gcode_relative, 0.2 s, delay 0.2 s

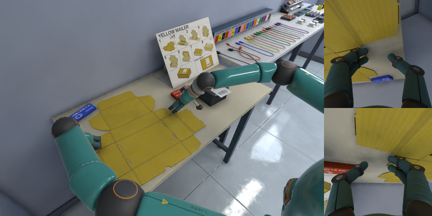R 704 -8 823, 51 15 -85, -30 96 -1, 45, tips 0 -32 145, 12 30 146, -12 30 147. L 728 431 821, 37 -15 -92, 38 92 1, 45, tips 0 32 145, 12 -30 146, -12 -31 146. Base. Camera 201 453 1444, 58 -44 -68, -60 -80 0

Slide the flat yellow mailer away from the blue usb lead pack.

T1 G91 G1 X-6.7 Y-1.0 Z1.4 A-0.2 B-0.1 C0.5 S45.7
T2 G91 G1 X-10.3 Y-0.1 Z0.9 A0.0 B0.0 C0.0 S45.9
T2 M100 (index) 0.0 -1.0 0.9
